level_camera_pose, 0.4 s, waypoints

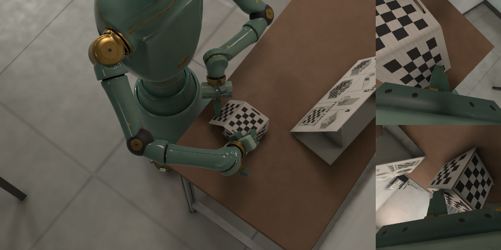R 122 1631 651, 47 56 68, -74 67 -5, 0. L 2 1694 759, 1 78 -62, -100 0 -3, 0. Base. Camera 1759, -6 92 39, 100 6 0
R531908413547556568426567495000 L500923440501578438400500497000 B500500500

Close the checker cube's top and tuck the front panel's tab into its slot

R530911413546557568425566494000 L508927435510575435401500485000
